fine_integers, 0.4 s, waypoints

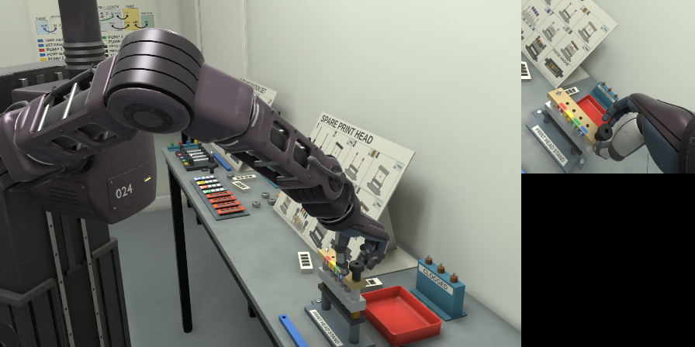R 496 67 155, -5 6 -100, 57 82 2, 32, tips 12 17 104, 20 62 105, 5 61 105, -8 34 55, -18 33 47. Base. Camera 676 -637 559, -42 85 -33, 90 43 -3
49636,6708,15483,-9224,-29376,-636,3245,1205,1653,10425,2025,6167,10537,497,6150,10490,-797,3389,5489,-1826,3298,4743,0,0,0

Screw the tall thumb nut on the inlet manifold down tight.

49678,6650,15523,-4996,-30333,-496,3233,1206,1664,10426,2022,6174,10535,457,6130,10484,-797,3396,5536,-1725,3297,4974,11,-21,-8
